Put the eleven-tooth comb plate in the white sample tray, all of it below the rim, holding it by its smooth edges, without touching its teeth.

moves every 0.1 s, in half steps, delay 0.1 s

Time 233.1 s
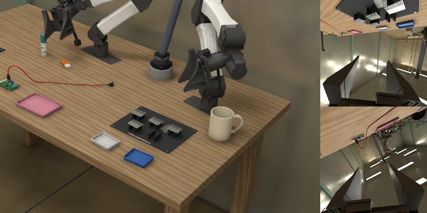C531 R413724747462516409588476459075 L538716645409538481516490402075

hold
L496506499499508494500
L489516496497518484500
L484526491492530473500
L485534485491534465500
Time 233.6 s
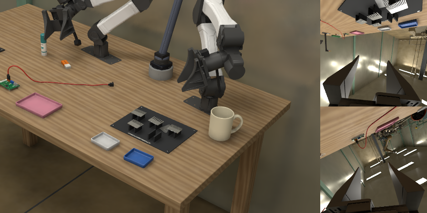C531 R413724747462516409588476459075 L535717646410542492503488401075

L487540478487536460500
L493544475487534458500
L495546475485534458500
L497548476485534458500
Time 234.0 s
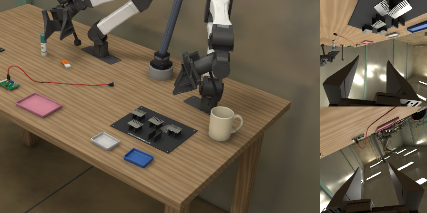C531 R413724747462516409588476459075 L532722645417555506483486402075

L499548478483536459500
L500548480483538459460
L502548479483538459460
L504548479481540459460
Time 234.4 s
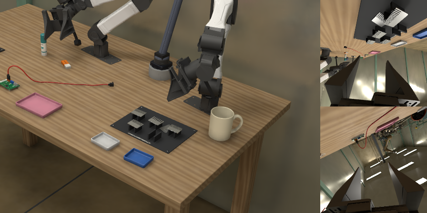C531 R413724747462516409588476459075 L530729644432571520460487409036

L504548481481542459460
L506548482481542459469
L507548484481544459500
L509548484481544459500
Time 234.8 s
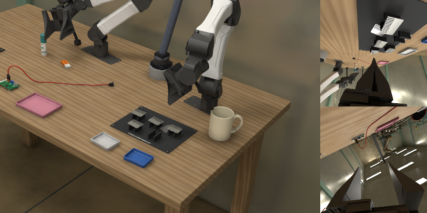C531 R413724747462516409588476459075 L529736643451582529439492421000

L509546484479544459500
L509546484480544461500
L507544486483538467500
L507542486484530473500
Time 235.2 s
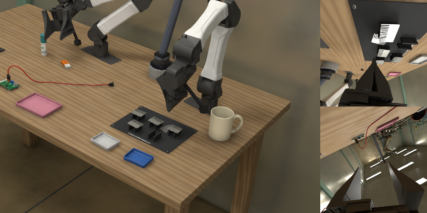C531 R413724747462516409588476459075 L529742644471590532425499434000

L505532487488520482500
L504522489490512490500
hold
hold
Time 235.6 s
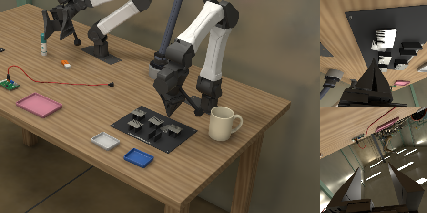C531 R413724747462516409588476459075 L530745643480593531420503440000

hold
hold
L499504496
L494514493496502503500
L488526492497502505500
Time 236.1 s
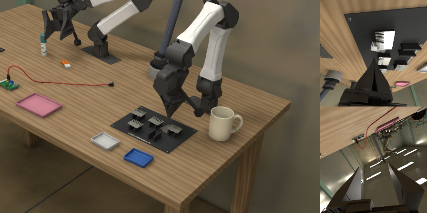C531 R413724747462516409588476459075 L530746642480593530420502440000

L488536492497502507500
L488538492
L489536494497502507500
L489530496
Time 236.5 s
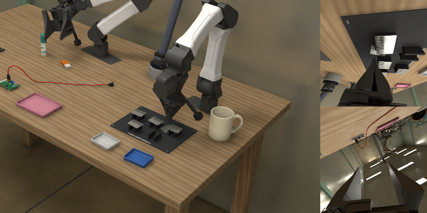C531 R413724747462516409588476459075 L530750642480593530420502440000

L491524498499502504500
L494518499
L504512507500502502500
L512506516502502500500
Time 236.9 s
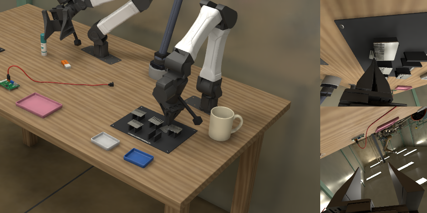C531 R413724747462516409588476459075 L530754643480593530420502440000

L518504525504500499500
L525504533
L531504542507498496500
L539504551
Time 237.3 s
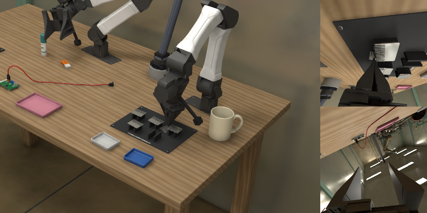C531 R413724747462516409588476459075 L530754643477594527420498441000

L543504556512496491500
L543504556
L542504554
L541502551
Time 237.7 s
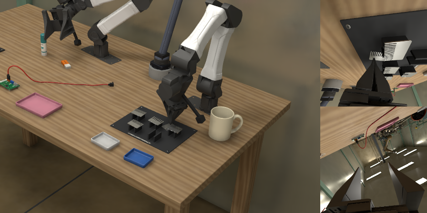C531 R413724747462516409588476459075 L533754647475593526420495441000

L536494546516498487500
L531486539518500488540
L519482523516500490540
L500478502512500498540
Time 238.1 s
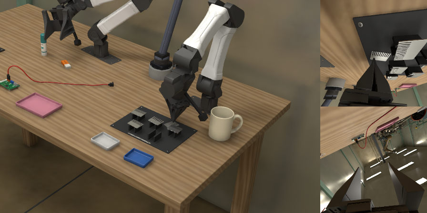C531 R413724747462516409588476459075 L536753651479593531420501440021

L490482492509502502536
L485486489
L489492494505502503500
L491496498
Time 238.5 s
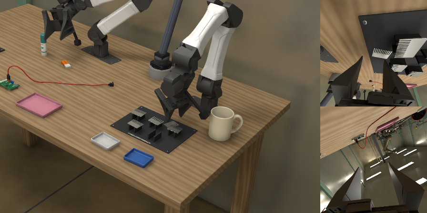C531 R413724747462516409588476459075 L535751649478592533420502440057

L496498501
hold
hold
L489500496501500504496
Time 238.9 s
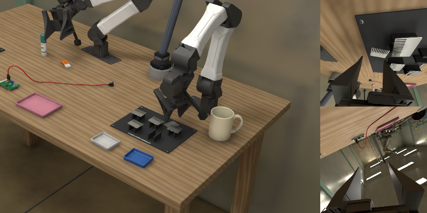C531 R413724747462516409588476459075 L535751649478592533420503440057

L480502490501498504500
L475508489
L477512488
L482516492
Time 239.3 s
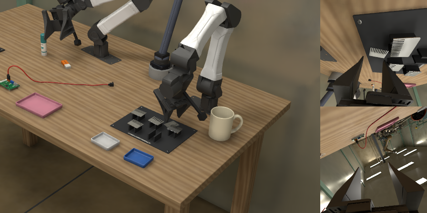C531 R413724747462516409588476459075 L533752648478592534420503441053

L487516495
L491516498501498504500
L494512501
L496510501502498502500
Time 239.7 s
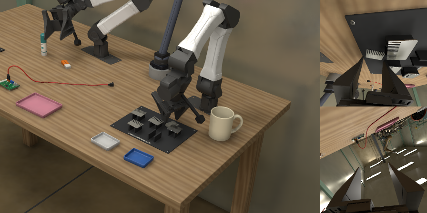C531 R413724747462516409588476459075 L532754648478592534420503440053

hold
hold
L494502501
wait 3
L496504501500498502488
hold
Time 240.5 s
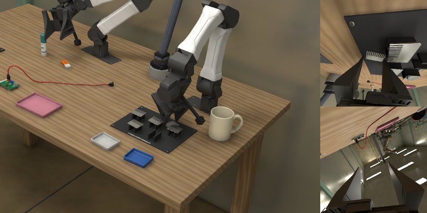C531 R413724747462516409588476459075 L532754648478591534420503440053

hold
L498502502502498502494
L499500504
L504488511504498499500
L508472521508496498500
